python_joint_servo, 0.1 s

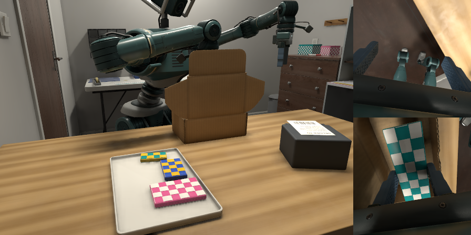R joints 91 68 -78 123 -82 100 8, 367 -275 114, 1 1 -100, -74 67 0, 50. L joints 111 28 -94 76 -73 99 -130, 523 144 202, 0 0 -100, 0 -100 0, 110. Torso joints 302. Base. Camera 681 -991 288, -50 82 -29, 86 51 -2
right.servo_j([1.584, 1.185, -1.353, 2.146, -1.439, 1.751, 0.139])
right.gripper.move(0.050)
left.servo_j([1.930, 0.483, -1.646, 1.335, -1.282, 1.734, -2.278])
left.gripper.move(0.110)
torso.move(0.302)
base.move(0.000, 0.000, 0.000)

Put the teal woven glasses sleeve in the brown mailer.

right.servo_j([1.555, 1.186, -1.367, 2.148, -1.471, 1.723, 0.134])
right.gripper.move(0.041)
left.servo_j([1.930, 0.483, -1.646, 1.334, -1.282, 1.734, -2.278])
